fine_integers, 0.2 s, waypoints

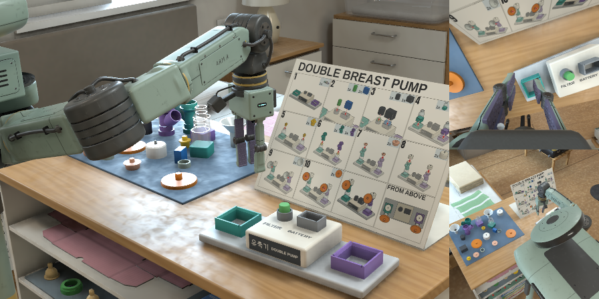R 571 -298 135, 1 0 -100, -30 -95 -1, 34. Base. Camera -326 -1173 634, 64 68 -35, 71 -70 -5
57059,-29786,13550,-31016,4712,-81,3442,0,0,0

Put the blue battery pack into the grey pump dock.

58796,-24251,13550,-31231,2946,-77,3743,-4,0,1
